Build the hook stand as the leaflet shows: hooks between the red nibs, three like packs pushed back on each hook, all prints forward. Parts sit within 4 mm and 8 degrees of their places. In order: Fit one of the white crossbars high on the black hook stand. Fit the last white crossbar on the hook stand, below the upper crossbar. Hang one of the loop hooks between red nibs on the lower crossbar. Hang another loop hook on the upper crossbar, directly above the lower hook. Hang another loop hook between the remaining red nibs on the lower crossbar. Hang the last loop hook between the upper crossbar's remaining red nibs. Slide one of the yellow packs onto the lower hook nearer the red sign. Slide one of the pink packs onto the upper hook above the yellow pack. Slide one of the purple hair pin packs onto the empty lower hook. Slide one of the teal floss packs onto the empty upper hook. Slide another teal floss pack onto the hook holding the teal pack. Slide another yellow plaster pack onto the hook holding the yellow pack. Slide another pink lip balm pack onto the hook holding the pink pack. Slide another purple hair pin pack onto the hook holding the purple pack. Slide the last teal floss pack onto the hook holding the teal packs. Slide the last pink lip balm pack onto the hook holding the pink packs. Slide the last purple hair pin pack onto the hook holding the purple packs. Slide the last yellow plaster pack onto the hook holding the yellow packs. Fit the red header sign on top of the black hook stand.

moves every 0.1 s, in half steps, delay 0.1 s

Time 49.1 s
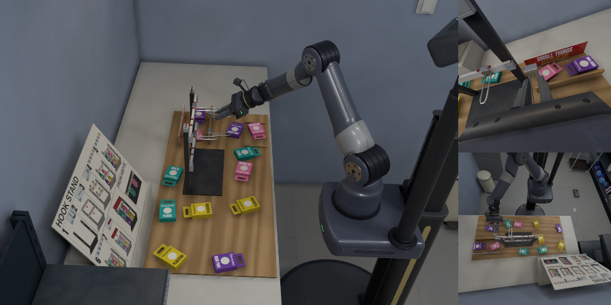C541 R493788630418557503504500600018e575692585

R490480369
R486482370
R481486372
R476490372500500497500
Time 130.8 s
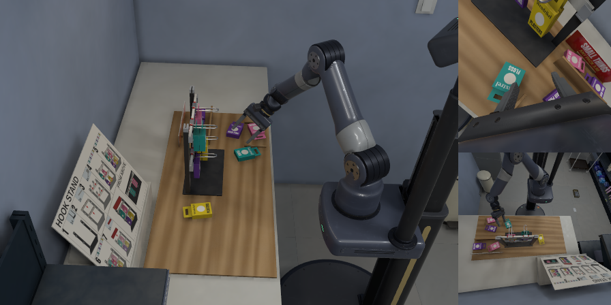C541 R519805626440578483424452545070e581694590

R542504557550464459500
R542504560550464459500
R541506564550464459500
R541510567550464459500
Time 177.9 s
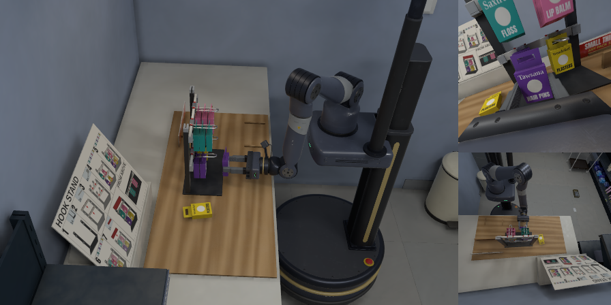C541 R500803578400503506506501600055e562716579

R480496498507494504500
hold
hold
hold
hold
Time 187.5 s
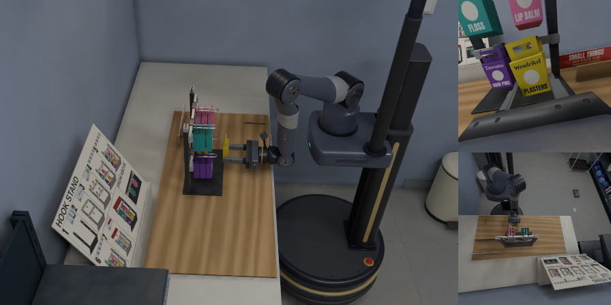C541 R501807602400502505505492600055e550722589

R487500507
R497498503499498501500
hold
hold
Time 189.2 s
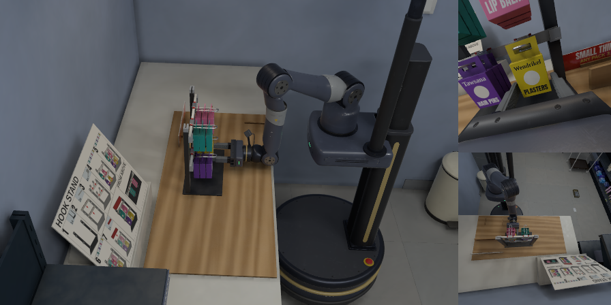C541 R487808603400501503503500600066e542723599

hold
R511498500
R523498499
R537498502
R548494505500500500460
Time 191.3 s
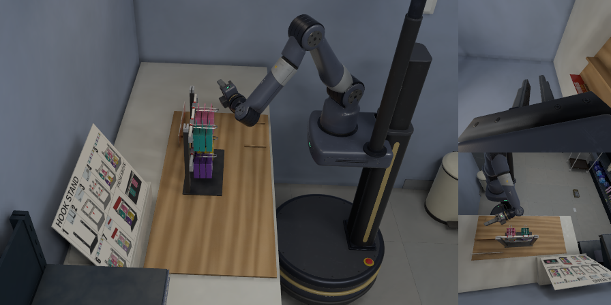C541 R497755644464509593533594504021e567685613

R481476534449542539500
R478480534449542539500
R474484533450542538500
R467490532450544538500
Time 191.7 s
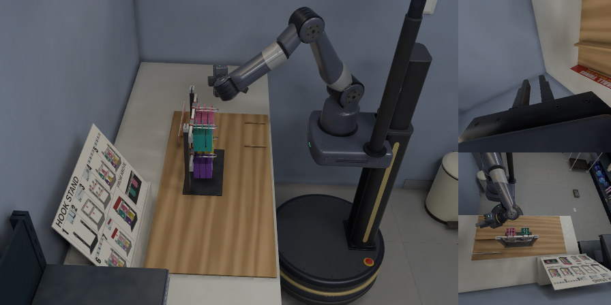C541 R491750652489543590493590457021e567682623

R461498529449544537500
R455506529449544537500
R451516525448544534500
R447528521447544532500
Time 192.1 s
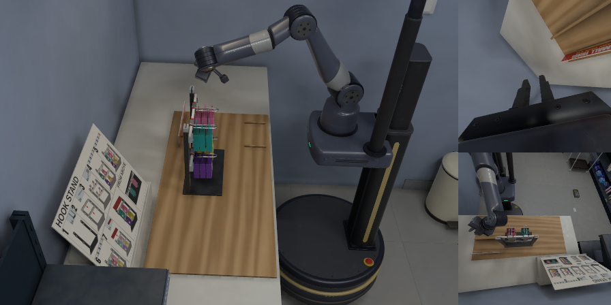C541 R483751657501570572457565437021e563683629

R447542515445546528500
R446554510443546525500
R448566503442546520500
R450572500442548517500
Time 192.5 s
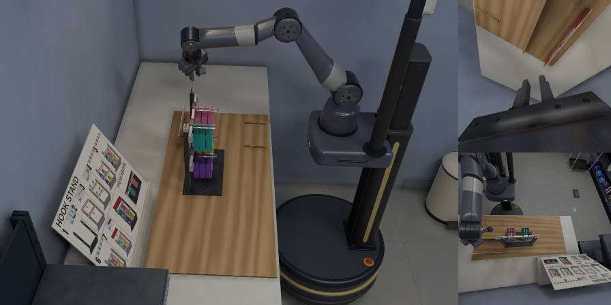C541 R469763659504595531422522442021e551693641

R456580497441548513500
R460586495438548507500
R466596492438550501500
R473600491440548496500
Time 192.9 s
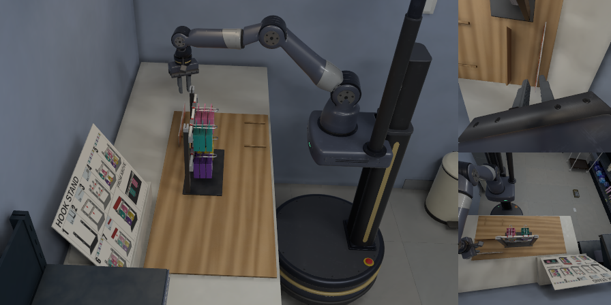C541 R460782658502599485404498472021e541708653

R487596490446544493500
R497586492454536490500
R504564493467524491500
R506540494481516493500
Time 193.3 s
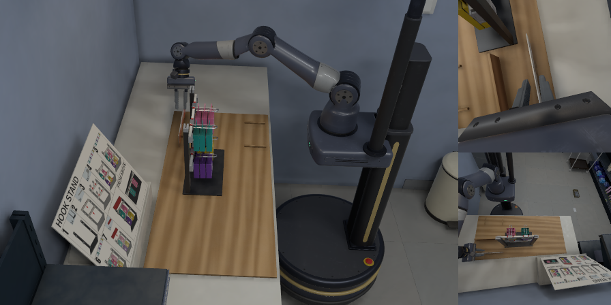C541 R457799657500589455400499498021e536719661

R506518497491508497500
hold
hold
hold
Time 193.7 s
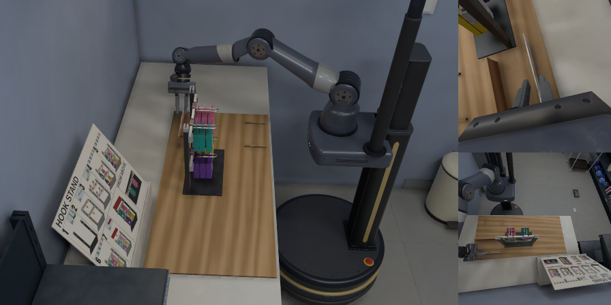C541 R458802656499587450400501503021e535723664

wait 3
R501500499
hold
hold
R503498500
hold
R503500500
R503514500
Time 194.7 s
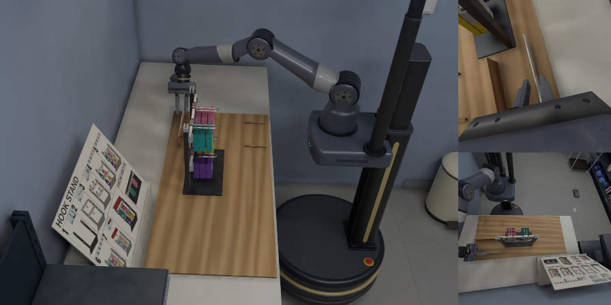C541 R458803656499587450400501503021e535723663

R501530501
R501538501
R503538500
R503528500
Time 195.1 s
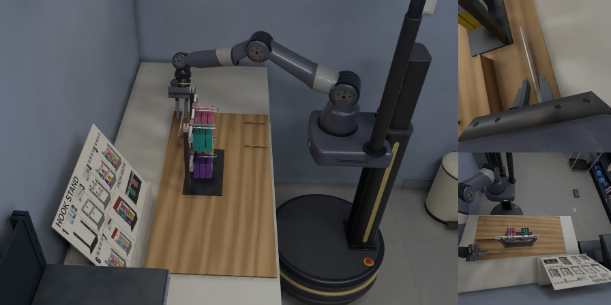C541 R458809656499587450400501503021e534726664

R503516500
hold
hold
R501500501500500500478
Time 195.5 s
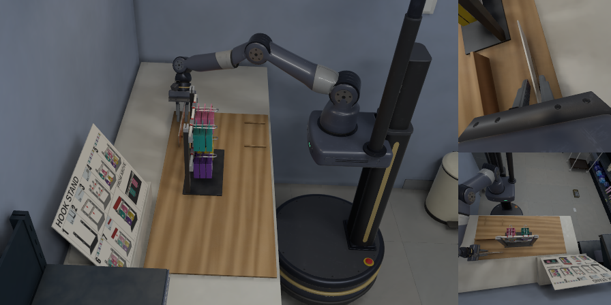C541 R458813656499587450400501503021e534728664

hold
hold
hold
R501498499
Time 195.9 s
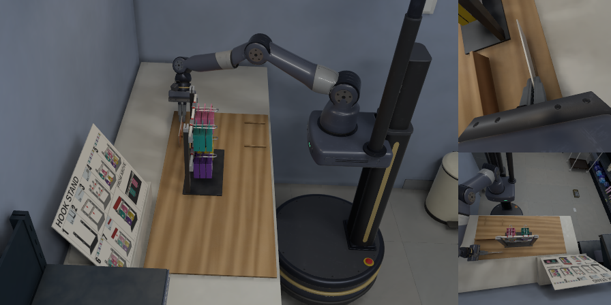C541 R458813656499587450400501503002e534728664

hold
hold
hold
R503492500
R503486500
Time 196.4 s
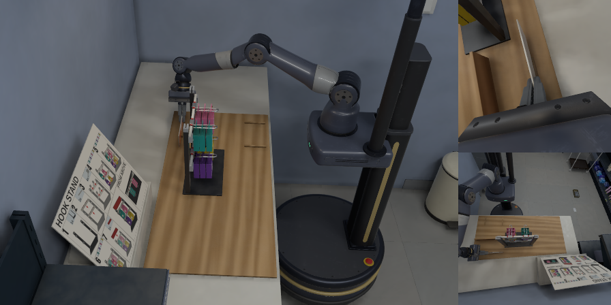C541 R458813656499587450400501503002e534728664

R501478501
R501470499
R498444496
R497420489
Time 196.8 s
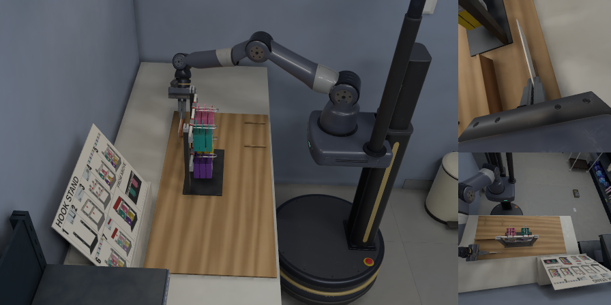C541 R458807656499587450400501503002e534726664

R498400470
R500388450
R507388435
R511396428
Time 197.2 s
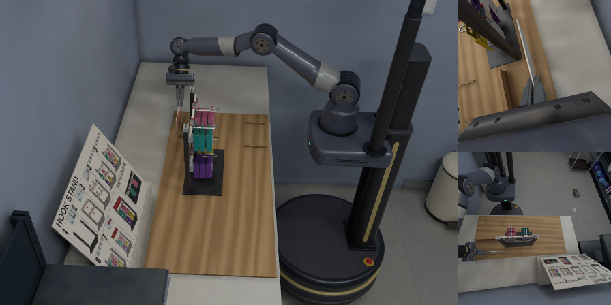C541 R457785648499587450400501503002e538716660

R512398420
R515402418
R515402415
R516404413
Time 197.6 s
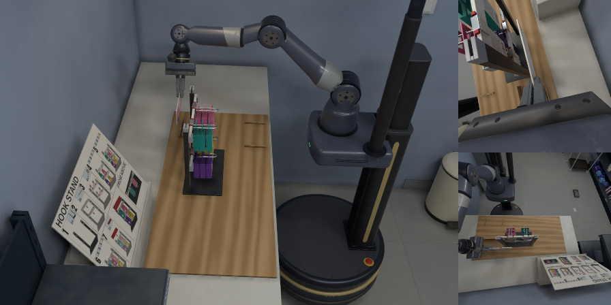C541 R459764631499587450400501503002e543704650

R516406413
R518408415
R521410412
R526418409
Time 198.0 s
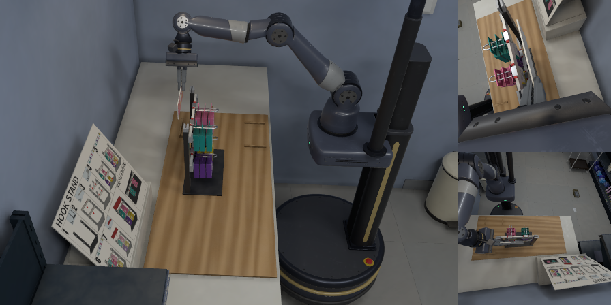C541 R463743611499587450400501503002e548697641

R531446413
R532476423
R527496446
R519508471
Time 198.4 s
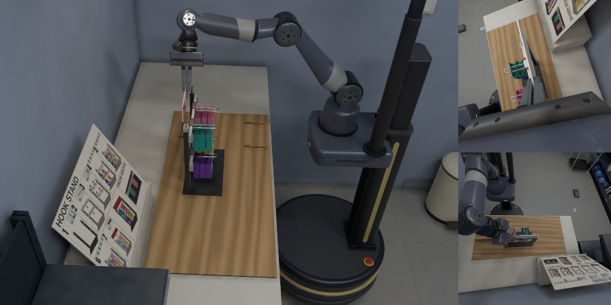C541 R469734593499587450400501503002e552692633

R511508491
hold
hold
hold
hold
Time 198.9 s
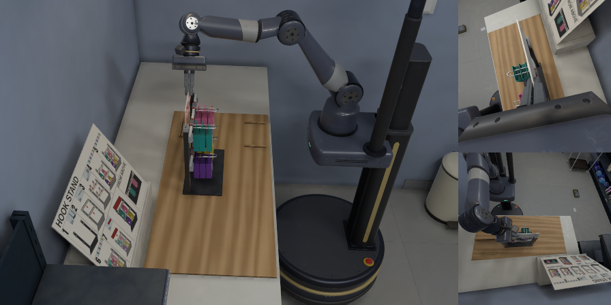C541 R470735591499587450400501503002e555690632

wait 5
R503496503
hold
hold
hold
R503500503
R503504503499500501500
R503508503
R504508501
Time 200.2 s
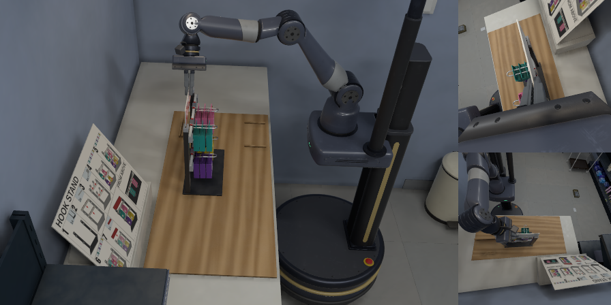C541 R470736591499587450400501503002e555690632

R503508500
R503508500
R503508503
R503506503
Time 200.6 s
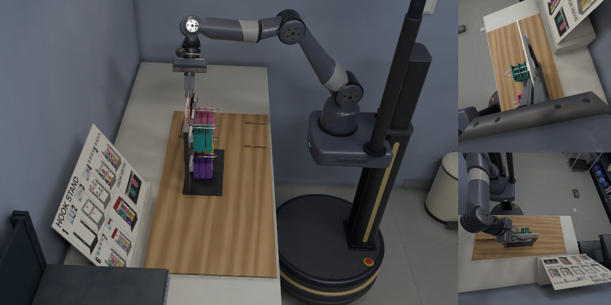C541 R470738591499586450400500503002e555689632

R503506503
R504508501
R504506501500500500516
hold
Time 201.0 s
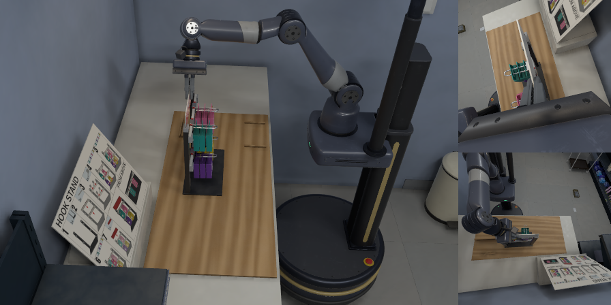C541 R470740591499586450400500503002e556689632

hold
R501498501
hold
hold
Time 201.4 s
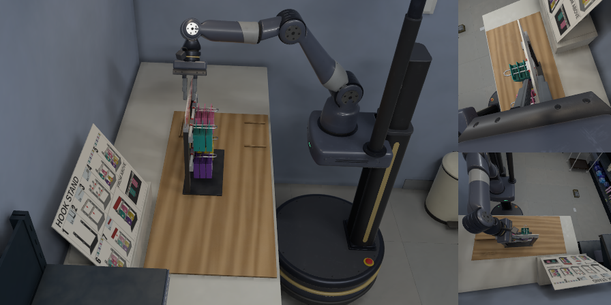C541 R470740591499586450400501503018e555689632

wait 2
R503484503501500501540
R504470501501500501540
R510458501500500500540
R521456501500500500540
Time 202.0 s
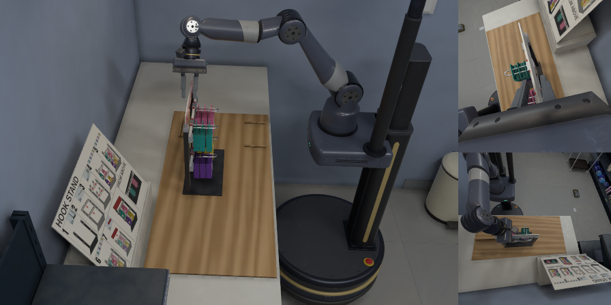C541 R470737591498587450400500503030e556689632

R552466500499500501540
R585478498499500501540
R599484498500500500533
R599486498
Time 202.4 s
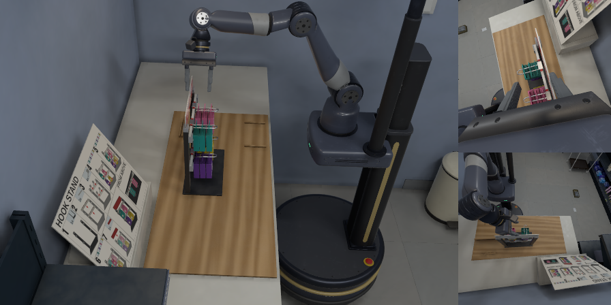C541 R481731591498586450400500503066e566680633

R596486498
R592486499
R571490501
R547494500
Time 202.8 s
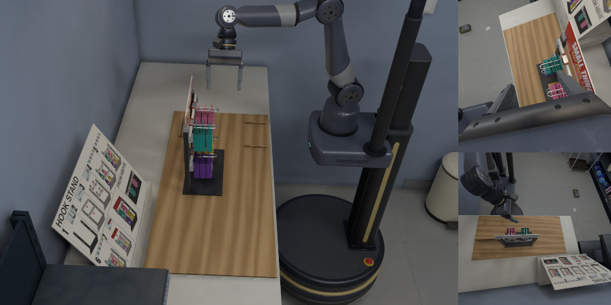C541 R502728590498587450400500503090e586670634

R524496501
hold
hold
hold
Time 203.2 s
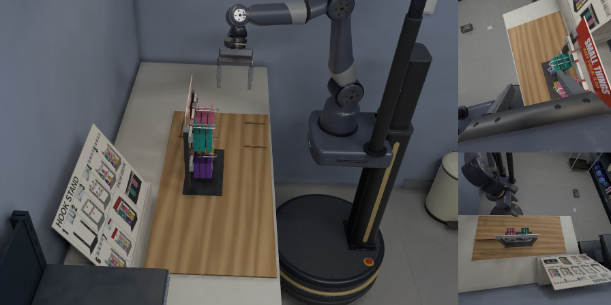C541 R508727590498587450400500503090e592668635

hold
hold
R500500500
hold
hold
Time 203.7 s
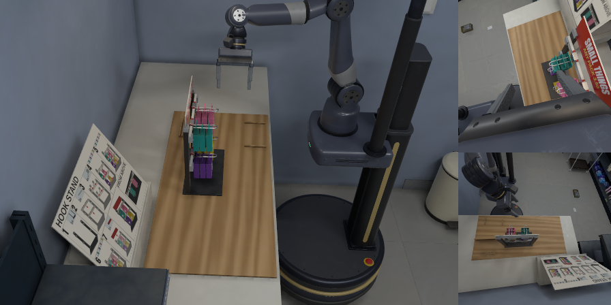C541 R508727590499587450400500503090e592668635

hold
hold
hold
hold
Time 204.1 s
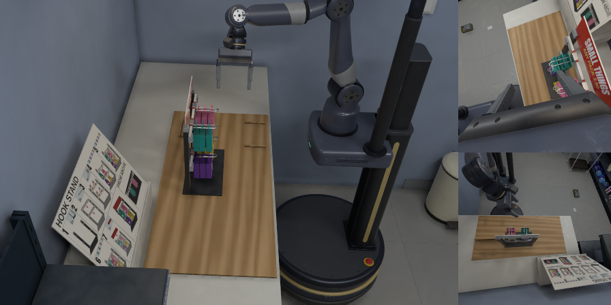C541 R508727590499587450400500503090e592668635

hold
hold
hold
hold
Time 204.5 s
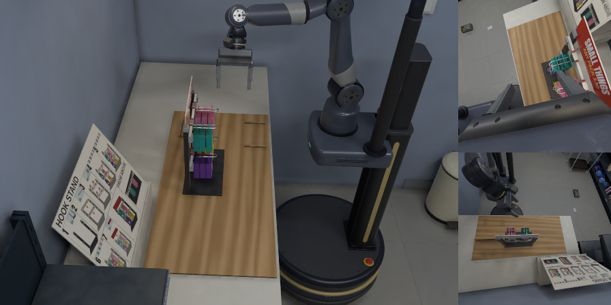C541 R508727590499587450400500503090e592668635

done
